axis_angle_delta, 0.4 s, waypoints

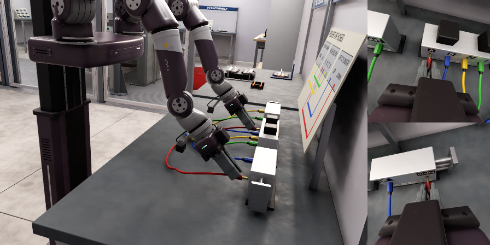R 609 -319 66, 69 1 -73, 0 -100 0, 13. L 611 71 66, 67 0 -74, 0 -100 0, 13. Base. Camera 674 -1047 449, -26 91 -34, 95 30 6

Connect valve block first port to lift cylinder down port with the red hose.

right position: 0.7 0.0 0.0; gripper: 0.0
left position: 0.8 0.0 0.0; gripper: 0.0
base: 0.0 0.0 0.0
